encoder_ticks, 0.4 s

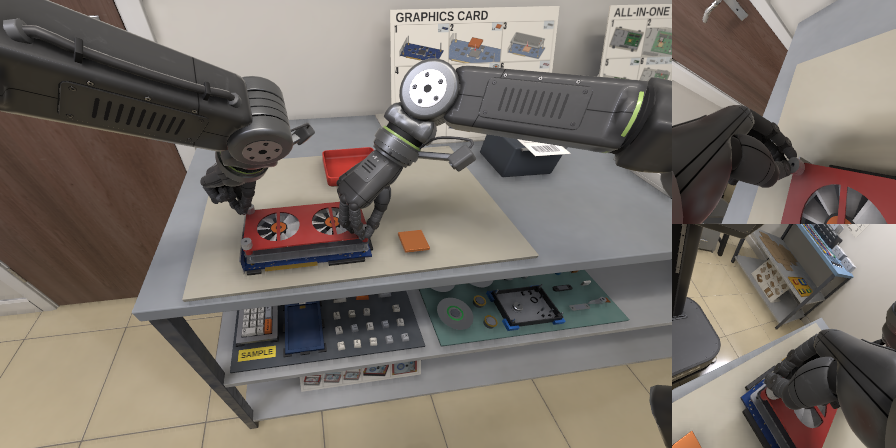R joints 110 44 -104 103 136 -68 -63, 434 -94 67, 0 -1 -100, -37 93 -1, 0, tips 25 40 100, 20 45 106, 5 44 104, -9 35 47, -18 35 43. L joints 134 12 -131 104 97 -76 122, 513 90 66, -1 -1 -100, -71 -70 2, 0, tips 7 -37 103, 19 -46 103, 5 -44 106, -8 -34 48, -18 -34 43. Torso joints 534. Base. Camera 130 -9 387, 70 -10 -70, -14 -99 0
3305,2553,865,3216,3596,1271,1337,0,25,40,100,20,45,106,5,44,104,-9,35,47,-18,35,43,3578,2190,562,3229,3150,1189,3435,0,7,-37,103,19,-46,103,5,-44,106,-8,-34,48,-18,-34,43,534,0,0,2048

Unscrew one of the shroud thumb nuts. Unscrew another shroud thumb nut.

3283,2519,877,3160,3628,1197,1221,22,15,20,105,20,58,106,5,57,105,-9,34,55,-18,34,47,3579,2138,545,3178,3213,1153,3497,21,13,-21,104,20,-56,106,6,-57,105,-8,-34,53,-18,-33,48,533,0,0,2047
